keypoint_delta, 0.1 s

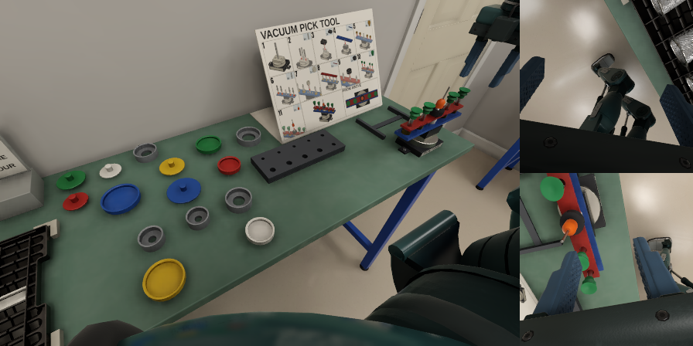R 475 239 534, 0 100 -1, 51 -1 -86, 50. L -526 245 -128, -1 100 0, 27 0 96, 110. Base. Head -30 45. Camera 462, 0 71 71, 100 0 0

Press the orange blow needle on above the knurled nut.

R507500459498500500498500500 B500500500 E501500
